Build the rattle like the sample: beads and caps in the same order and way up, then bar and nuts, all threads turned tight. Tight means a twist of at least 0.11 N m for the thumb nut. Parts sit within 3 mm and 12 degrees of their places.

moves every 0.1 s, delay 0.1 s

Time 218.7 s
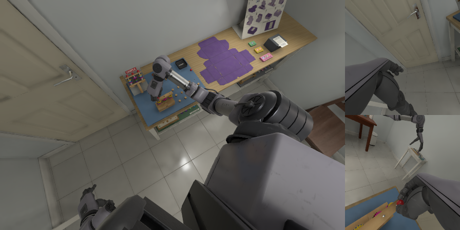C572 R476677337500600500449500414011t515533624i521559625m505559625r488543556l472540551e548639310 L412672203500600500586500449096t515512623i526395624m505394625r484394622l460398603e502649157

R500504500t500508498i500497499m500496498
R499503500t501512496i500495498m500494497
R500503500t502514496i500494498m500492497l500500499
Rr500500499
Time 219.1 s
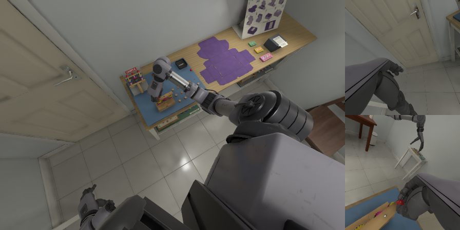C572 R476679336500600500449500414011t514533624i521559625m505559625r488543557l472540552e548639310 L412672203500600500586500449096t515512623i526395624m505394625r484394622l460398603e502649157

R500502500500501500500t502515495i499493498m500492497
R500501500500507500500t501514495
R500501499500514500500t501513496
R500500499500525500500t501512496i500494498m500493497
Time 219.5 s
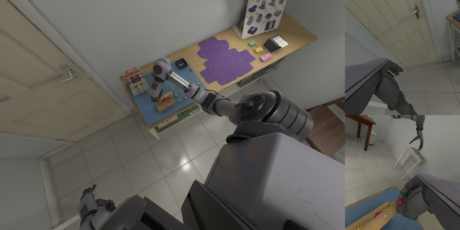C572 R476679336500600500443500418010t515534624i521558625m505559625r488543556l472540551e551640309 L412672203500600500586500449096t515512623i526395624m505394625r484394622l460398603e502649157

R500500499500534500500t501511497i500495498
R500500499500542500500t502510497m500494497
R500501499500546500500i500496499
R499501499500549500500t502510497
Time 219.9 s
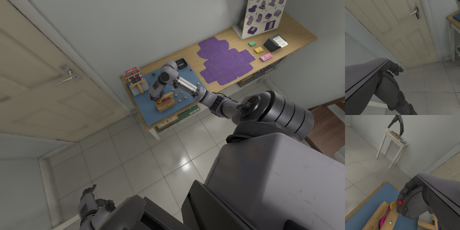C572 R476679336501600500413500450010t514533624i521558625m505559625r488543556l472540551e561641305 L412672203500600500586500449096t515512623i526395624m505394625r484394622l460398603e502649157

R499500499501549500500m500494498
R499500499501549501500
R499501499501547501500
R499501499501542500500
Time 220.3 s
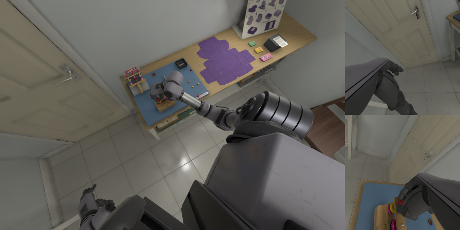C572 R476679336500600499402500519011t515533624i521558625m505559625r488543556l472540551e564647288 L412672203500600500586500449096t515512623i526395624m505394625r484394622l460398603e502649157

R499500499501536499500t501509498
R500500500500526499500t501508498i500496499m500495498
R500500500500517499500i500497499
R500500501501509499500t501508498
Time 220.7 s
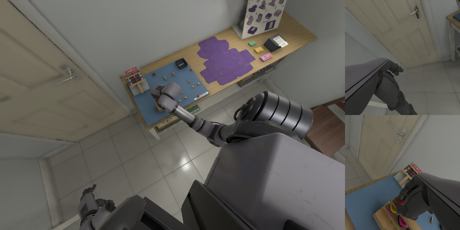C572 R475679336499600499425500566011t514533624i521558625m505559626r488543556l472540551e555650271 L412672202500600500586500449096t515512623i526395624m505394625r484394622l460398603e502649157

R499501500501503500500t501507498i500498499m500496498
R500500500500501500500t501506498
Rr500500501l500500501
Rt502507498i500497499m500495498
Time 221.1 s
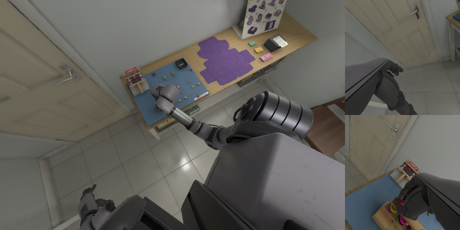C572 R475679336500600500431500572011t514533624i521559625m505559625r488543556l472540551e553650268 L412672203500600500586500449096t515512623i526395624m505394625r484394622l460398603e502649157

Rt501506498m500496498
Rt500502500i500499500m500499500r500500499l500500499
Rt499500500i500501500m500501500r500500499l500500499
Rt500499500
Ri500501500m500501500
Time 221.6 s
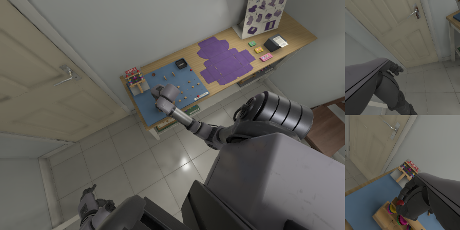C572 R475679336500600500431500572013t514532624i522559625m505560626r488543556l472540551e553650268 L412672203500600500586500449096t515512623i526395624m505394625r484394622l460398603e502649157

Rt500499500i500501500m500501500
Rt500497500i500504500m500503500
Rt500493500i501508500m500509499r500499503l500499503
Rm500508500r500499505l501498505
Rt501497500m500505500r500499506l501498506
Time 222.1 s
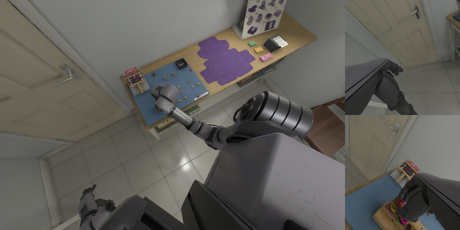C572 R475679336500600500431500572027t514526624i522567625m505568625r488542558l473539553e553650268 L412672203500600500586500449096t515512623i526395624m505394625r484394622l460398603e502649157

Rt501499500i500502500r500499506l500499505
Rr500499505l500500504
Rr500499504
hold
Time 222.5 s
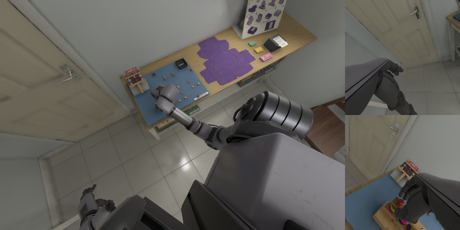C572 R475679336500600500431500572029t515525624i522568625m505569625r489541564l473538558e553650268 L412672203500600500586500449096t515512623i526395624m505394625r484394622l460398603e502649157

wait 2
R500499500
R500497500
R500495501
R501492503
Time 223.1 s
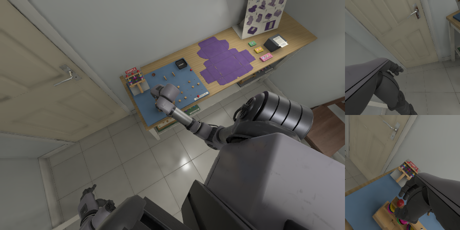C572 R476679336500600500431500572029t515525624i522568625m505569625r489540566l473538559e552650268 L412672203500600500586500449096t515512623i526395624m505394625r484394622l460398603e502649157

R504489508
R512487519500498500500
R521489529500495500500
R530497535500488500500
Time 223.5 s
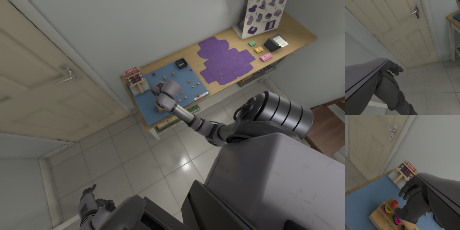C572 R478675340500600500430500571029t515525624i522568625m505569625r489540566l473538559e556650275 L412672202500600500586500449096t515512623i526395624m505394625r484394622l460398603e502649157

R536506535500481500500
R541515530500477500500
R542521525500476500500
R543526520499476500500
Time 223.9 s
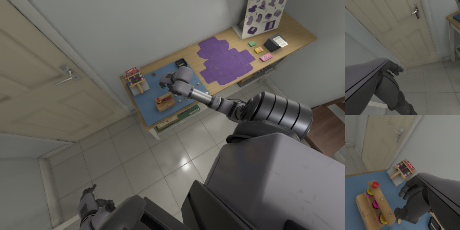C572 R492676354501600500414500552029t515525624i522569625m505569625r489540566l473538559e583637302 L412672203500600500586500449096t515512623i526395624m505394625r484394622l460398603e502649157

R543528516499476501500
R544529514500477501500
R544530511500477501500
R546530508500477500500
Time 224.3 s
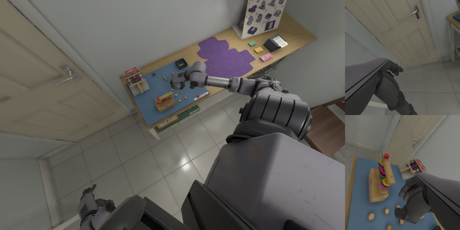C572 R510688361500600500402500519029t515525624i522569625m505569625r489540566l473538559e601616318 L412672203500600500586500449096t515512623i526395624m505394625r484394622l460398603e502649157

R546528506500477500500
R546526502500477500500
R545523499499477500500
R544520497499478500500
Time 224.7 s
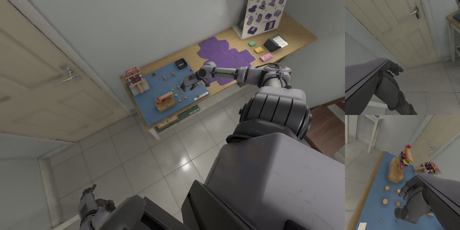C572 R530700364500600501401500485029t515525624i522569625m505569625r489540566l473538559e603607324 L412672203500600500586500449096t515512623i526395624m505394625r484394622l460398603e502649157

R539515495499482500500
R530510494500488500500
R519505495
R512503497
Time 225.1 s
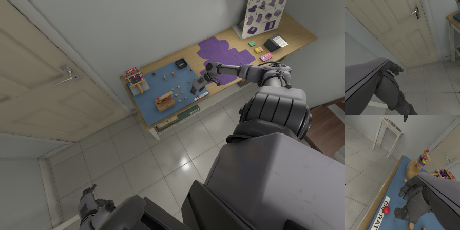C572 R547707363499600500408500460029t515525624i522569625m505569625r489540566l473538559e603606325 L412672203500600500586500449096t515512623i526395624m505394625r484394622l460398603e502649157

R507501499
R503500500
R501500500
hold
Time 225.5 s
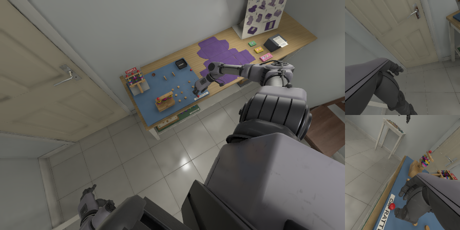C572 R550707362500600500409500459029t515525624i522569625m505569625r489540566l473538559e604605325 L412672203500600500586500449096t515512623i526395624m505394625r484394622l460398603e502649157

hold
hold
R501507498
R502514496
R501517495
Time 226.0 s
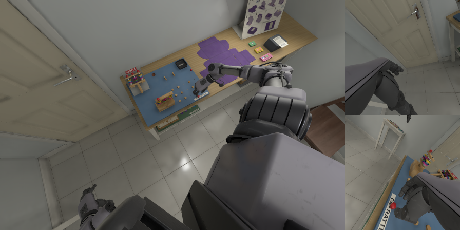C572 R551710361500600500409500459029t515525624i522569625m505569625r489540566l473538559e603608323 L412672203500600500586500449096t515512623i526395624m505394625r484394622l460398603e502649157

R500517498
R500514500
R501511500
R501507500
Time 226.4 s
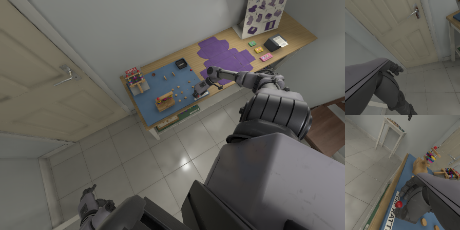C572 R551716361500600500409500460029t515525624i522569625m505569625r489540566l473538559e600613320 L412672203500600500586500449096t515512623i526395624m505394625r484394622l460398603e502649157

R500504500
hold
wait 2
Rt500502500i500498500m500496500
Rt500506500i499494500m500495500
